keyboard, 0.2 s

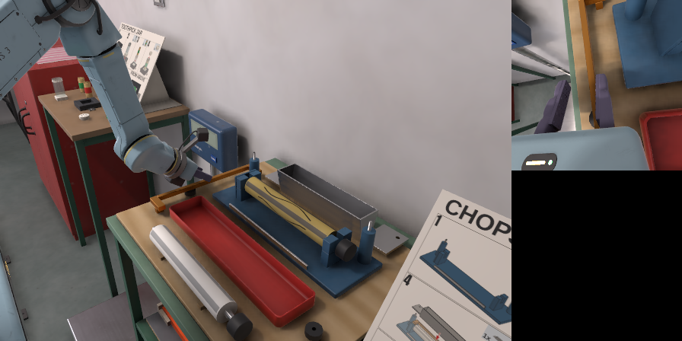R -120 480 829, 62 62 48, 61 0 -80, 36. Base. Camera 533, 0 49 87, 100 -1 0

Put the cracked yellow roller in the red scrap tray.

> d17 r22 s21 i3 e10 j3 z20
